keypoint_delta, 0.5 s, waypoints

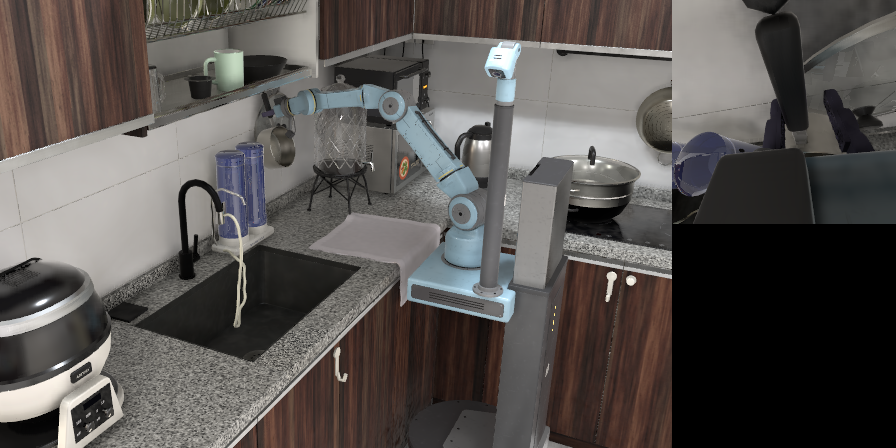R -246 624 2607, -84 34 44, 46 -1 89, 40. Base. Camera 1032, 0 37 93, 100 0 0

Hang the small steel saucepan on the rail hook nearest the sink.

R515494487500500500500501500 B500500500
